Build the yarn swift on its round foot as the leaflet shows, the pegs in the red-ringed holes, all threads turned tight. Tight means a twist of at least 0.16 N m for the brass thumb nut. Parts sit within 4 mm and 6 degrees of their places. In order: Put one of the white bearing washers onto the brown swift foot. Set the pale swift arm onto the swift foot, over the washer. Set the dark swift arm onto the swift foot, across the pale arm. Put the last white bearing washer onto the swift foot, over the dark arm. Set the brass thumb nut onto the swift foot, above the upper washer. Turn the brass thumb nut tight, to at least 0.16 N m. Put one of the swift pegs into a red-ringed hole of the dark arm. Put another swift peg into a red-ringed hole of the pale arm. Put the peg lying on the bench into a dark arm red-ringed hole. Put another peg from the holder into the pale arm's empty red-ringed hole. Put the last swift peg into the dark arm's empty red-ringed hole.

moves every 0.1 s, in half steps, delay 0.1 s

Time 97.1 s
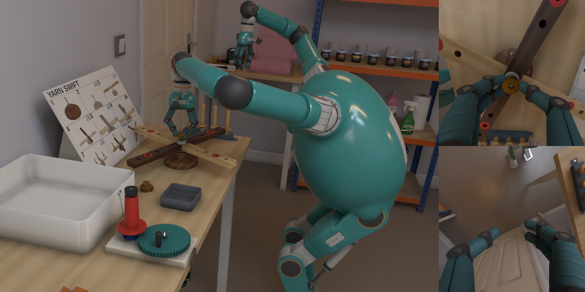C522 R534596717499600500438500422041t500470645i512529647m488529647e596566749 L477628585500600499407500536020t500520644i512482646m488483646e514574521

L502500505501618498500
L502500505501618498500
L502500505501620498500e497506501
L502498505501620498500
L505498504501620498500
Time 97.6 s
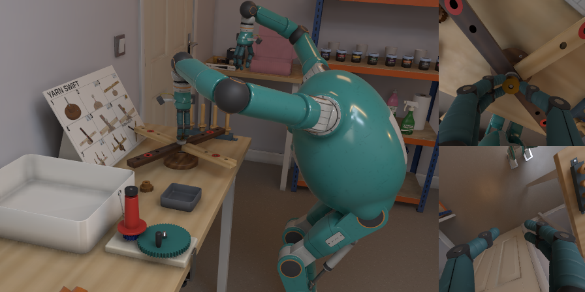C522 R534596717500600500438500422041t500470645i512529647m488529647e596565749 L477628585500600499489501599019t500519644i512482646m488483646e513576520

L505500504503620499500e502504496
L505500504501620498500
L505498504501618498500
L504500502501618498500
L504500502501620498500
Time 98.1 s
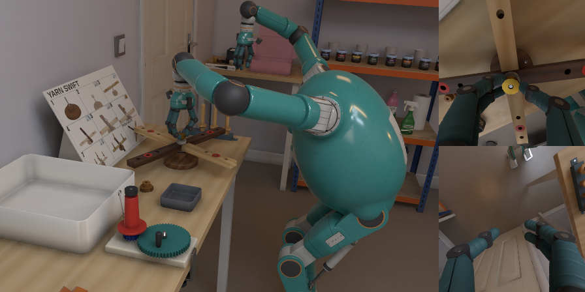C522 R534596717499600500438500422041t500470645i512529647m488529647e596566749 L478628585500600499584500555019t500519644i512482646m488483646e513578520

L504500502499620497500e501500498
L504500502499620497500
L502500501501620498500
L502500501501612498500
L502498501499570497500
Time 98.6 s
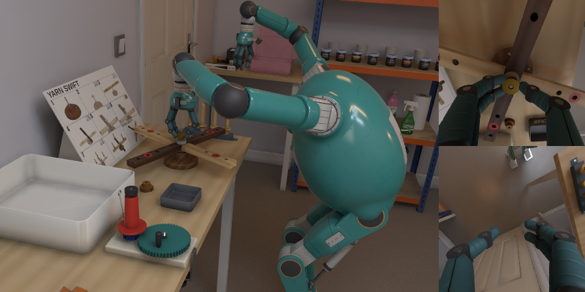C522 R534596718500600500438500422041t500470645i512529647m488529647e596565749 L478628584499600500587500450019t500519644i512483646m488483646e513580519

L502500501499526497500
hold
hold
L504498502500498500500t500484493i500515494m500515494
Lt500494498i500505498m500505498
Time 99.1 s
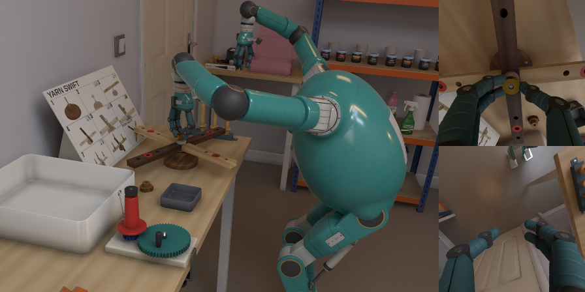C522 R534596718500600500438500422041t500470645i512529647m488529647e596566749 L477628584500600500567500426019t500519644i512483646m488483646e513581519

L504500502500496500500t500501500i500499500m500499500
L504500502500488500500t500502500i500498500m500498500
L504500502500450500500t500503500i500497500m500497500
L503500504500406500500e500490504
L501500503500386500500t500501500
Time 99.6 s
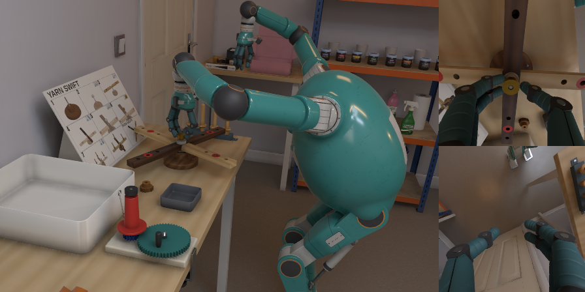C522 R534596718499600500438500422041t500470645i512529647m488529647e596566749 L478628585500600500584500445026t500523645i512480646m488479647e513581519

L500500500499382502500t500499500
L500500500499382502500e502492501
L499500502501382503500
L499500502501382503500m500502499
L499500502500382500500e501492503
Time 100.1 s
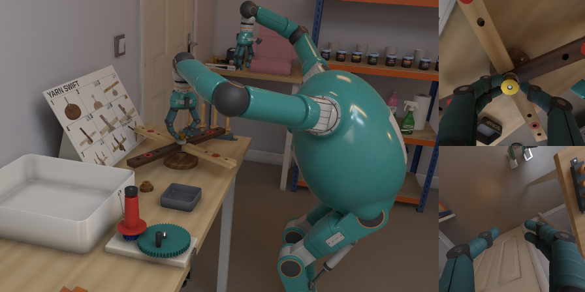C522 R534596718499600500438500422041t500470645i512529647m488529647e596565749 L478628585500600500587500549027t500522645i512479646m488477647e513579520

L499500502500380500500m500503499
L499498502501380503500
L499498502501382503500e504486502
L499500502499382502500
L498500499500382500500
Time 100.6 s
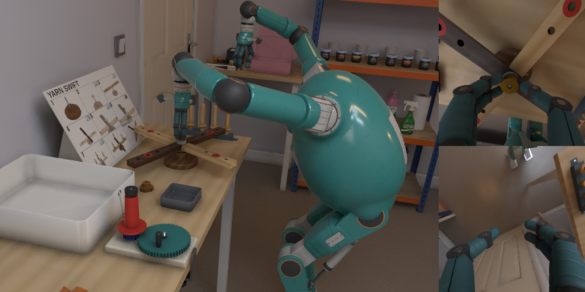C522 R534596717499600500438500422041t500470645i512529647m488529647e596565749 L477628585500600500496500600027t500522645i512478646m488478646e514576520

L498500499499382502500
L498500499499382502500m500502500
L500500500501382503500i500502500e504488500
L498500499501380503500m500500501
L499498497501380503500m500499500
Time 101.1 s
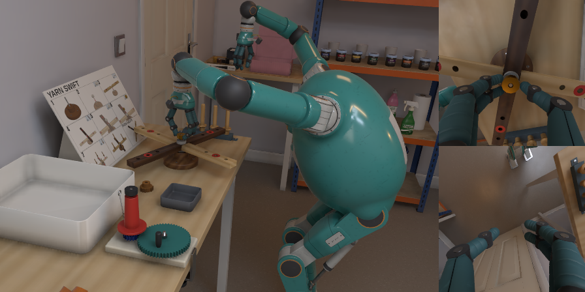C522 R534596718500600500438500422041t500470645i512529647m488529647e596565749 L477628585500600500414500552026t500522645i512478646m488480646e514574521

L499500497500382500500i500501499
L501500498500382500500e504488502
L501500498499382502500
L501500498499382502500
L501502498501382503500i500499500
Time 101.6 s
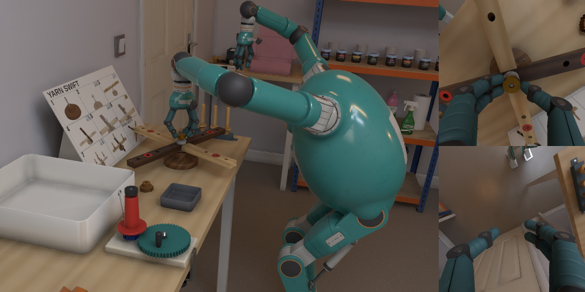C522 R534596718500600500438500422041t500470645i512529647m488529647e596565749 L477628585500600500421500438026t500523645i512479646m488479646e515572521

L503500499502390501500e504490500
L503500499500430500500
L500498500500474500500t500499499
hold
hold
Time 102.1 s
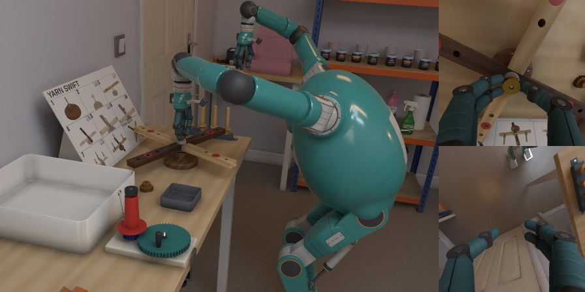C522 R534596718500600500438500422041t500470645i512529647m488529647e596565749 L477628584500600500474500403026t500522644i512479646m488479646e516571520

Lt500503501i500502501m500503501
L500500500500502500500i500503501m500504501
L500500500500504500500
Li500504500m500502500
L500500500500502500500i500505500m500500499
L500500500500510500500i500501500m500502499
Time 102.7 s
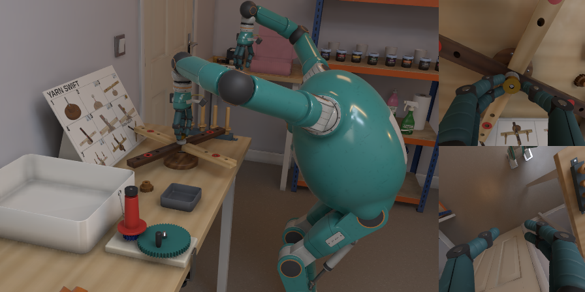C522 R534596718499600500438500422041t500470645i512529647m488529647e596565749 L477628584500600500472500404027t500525645i512481647m488481647e516571520

L500502500500550500500t500494498i500504498m500506498
L498502499498594499500t500485496i500511496m500513496
L498500499499614497500t500478491i500518493m500518493
L497500501501616498500t500478490i500519492m500519492e497506501
L499500502500618500500t500478490i500520492m500520492
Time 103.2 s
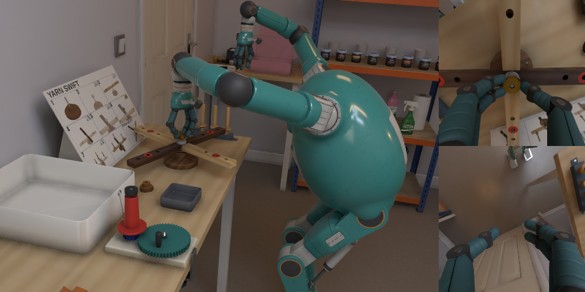C522 R534596718499600500438500422041t500470645i512529647m488529647e596565749 L477628585500600500424500435021t500521644i512483646m488484646e515573521

L499500502500618500500
L499500502501618498500t500479491e497504501
L498500504501618498500
L498500504500618500500
L498500504500618500500
